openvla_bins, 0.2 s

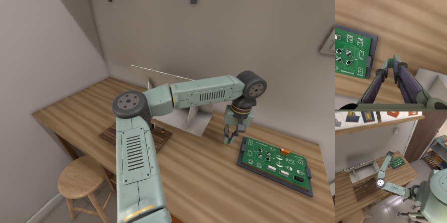R 252 111 602, 0 79 62, -97 -15 20, 11. Base. Camera 540, 0 -78 -62

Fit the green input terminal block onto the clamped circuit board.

165 126 134 128 145 143 0 128 128 128
